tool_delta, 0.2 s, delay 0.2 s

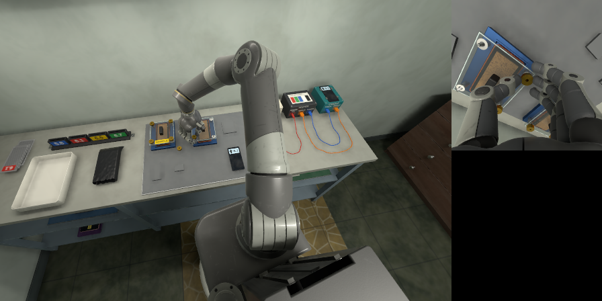R -174 819 622, 0 100 0, -71 0 -70, 21, tips 0 -22 175, 30 17 177, 0 22 178, -30 18 177. Camera 894, 0 84 54, 100 0 0

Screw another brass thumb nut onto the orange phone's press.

R500500503500500500485t500504499i500500500m500494498r500501500
